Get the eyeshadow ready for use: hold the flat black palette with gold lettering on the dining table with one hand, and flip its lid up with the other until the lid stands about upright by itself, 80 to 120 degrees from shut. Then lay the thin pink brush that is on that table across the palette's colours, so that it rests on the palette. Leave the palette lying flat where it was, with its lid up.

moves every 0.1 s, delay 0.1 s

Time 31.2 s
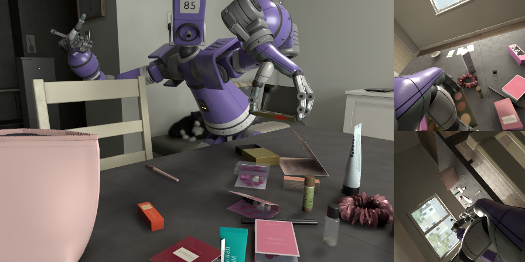C512 R398469535560440448516574434096t515487623i521606624m504607625r488607622e390528628 L542525398489599488407494535077t515498625i521406626m504406625r487406621e555483480

L522542475501488494500
R500500500 L514548483500492496500
L508553490500496497500
L503553495r501502500
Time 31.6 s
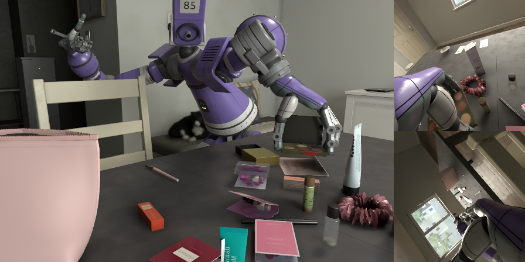C512 R398469535560440448516574434096t515487623i521606624m504607625r488607622e390528628 L551540390497599490402500521077t515498625i521406626m504406626r488406622e542488475

L500542498
L499529499
L499517500
L500511500
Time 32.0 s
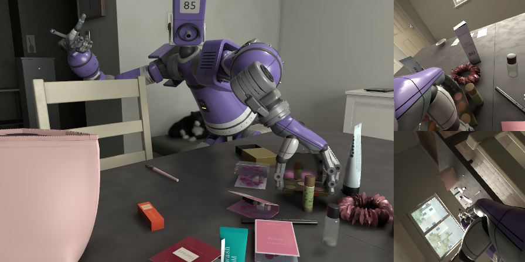C512 R398469535560440448516574434096t515487623i521606624m504607625r488607622e390528628 L551559388499599490402501520077t515498625i521406626m504406626r488405622e538498473

L500507500
L500504500
L500503500
hold
